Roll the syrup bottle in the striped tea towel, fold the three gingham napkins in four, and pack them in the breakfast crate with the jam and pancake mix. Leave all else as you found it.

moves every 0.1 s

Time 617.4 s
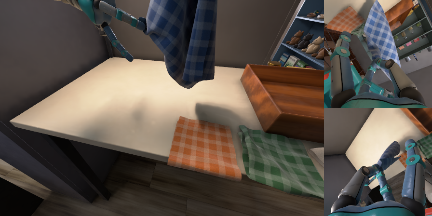C540 R521463326502588547477546415000t500496624i576500622m500503627r424500622e573402252 L493511332589538476517520596000t500500622i575500622m500492626r417500619e389471301 E514540

R496494499501500501500 L509506496501502492500
R496494499 L510506496501502492500
R496495499501500500500 L509505496501502492500
R495495499501499501500 L510506496501503492500
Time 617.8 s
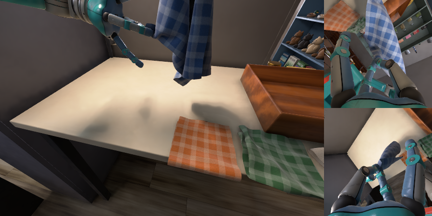C540 R520461326501588548476547415000t500496624i576500622m500503627r424500622e572401252 L497514331593527474522517596000t500500622i575500622m500492626r417500619e391480301 E514540

R495496499 L511506495502503492500
R496496499501500501500 L511506495501502492500
R496497499 L511506496501502492500
R496496499501500501500 L510506496501503492500
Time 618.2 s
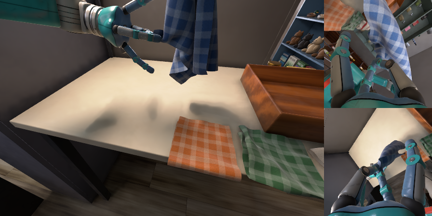C540 R518460326500587549476548415000t500496624i576500622m500503627r424500622e571401252 L502517329594516471528512595000t500500622i575500622m500492626r417500619e395488302 E514540

R497497500 L510506495501503493500
L507504497501501496500
R499498499
hold
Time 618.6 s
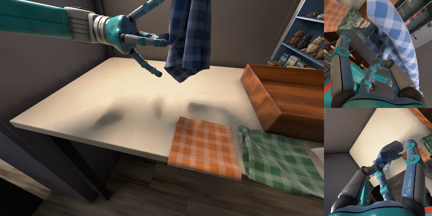C540 R517460326499587550476548416000t500496624i576500622m500503627r424500622e571401252 L505519328594510468531509595000t500500622i575500622m500492626r417500619e398493302 E514540

L499499499500500500500
E500498
L500499499 E496483
E490457
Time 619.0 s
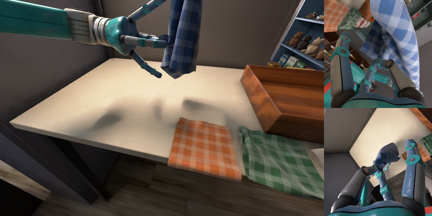C539 R516460326499587550476548416000t500496624i576500622m500503627r424500622e571402252 L504519328594510469530509595000t500500622i575500622m500492626r417500619e398494301 E514539

E483430
E479417
E482427
E488453
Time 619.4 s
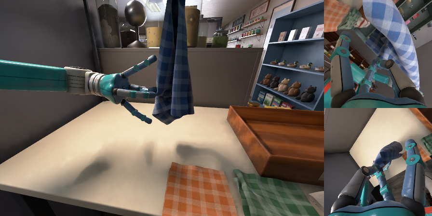C522 R509467324495587549483548414000t500496624i576500622m500503627r424500622e569408255 L497526325597510476523509597000t500500622i575500622m500492626r417500619e393501291 E510522

hold
hold
hold
hold
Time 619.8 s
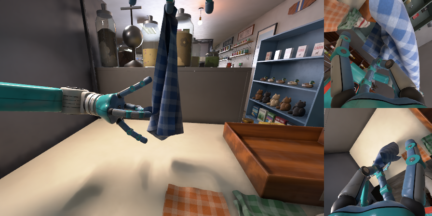C517 R507469324494587549484548414000t500496624i576500622m500503627r424500622e568410256 L495528325597510478521509597000t500500622i575500622m500492626r417500619e391502288 E509517

hold
hold
hold
hold
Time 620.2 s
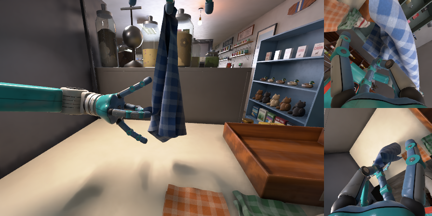C517 R507469324494587549484548414000t500496624i576500622m500503627r424500622e568410256 L495528325597510478521509597000t500500622i575500622m500492626r417500619e391503288 E509517

hold
hold
hold
hold
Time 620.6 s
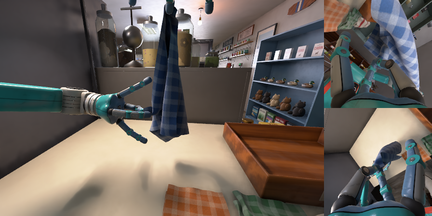C517 R507469324494587549484548414000t500496624i576500622m500503627r424500622e568410256 L494528325597510478521509597000t500500622i575500622m500492626r417500619e391503288 E509517

hold
hold
hold
hold
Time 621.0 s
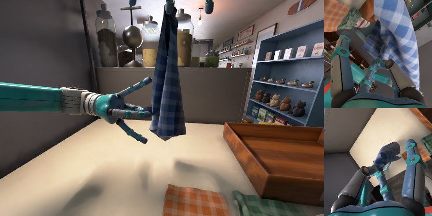C517 R507469324494587549484548414000t500496624i576500622m500503627r424500622e568410256 L494528325597510478521509597000t500500622i575500622m500492626r417500619e391503288 E509517

hold
hold
hold
hold
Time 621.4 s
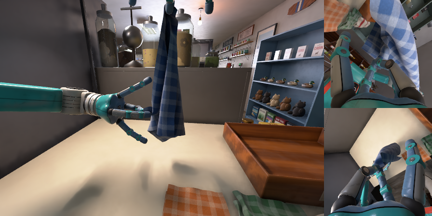C517 R507469324494587549484548414000t500496624i576500622m500503627r424500622e568410256 L495528325597510478521509597000t500500622i575500622m500492626r417500619e391503288 E509517

hold
hold
hold
hold
